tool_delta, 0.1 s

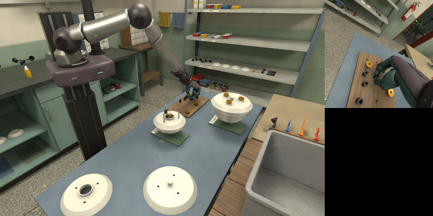R 172 546 1032, 0 100 0, 85 0 52, 8, tips 15 34 124, 24 57 125, 7 57 125, -10 40 66, -21 39 60. Base. Camera 577, -1 51 86, 100 3 0

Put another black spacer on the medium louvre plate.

R500500501500500500492t501509497i499497499m499497498r500500497l500501497 B500500500
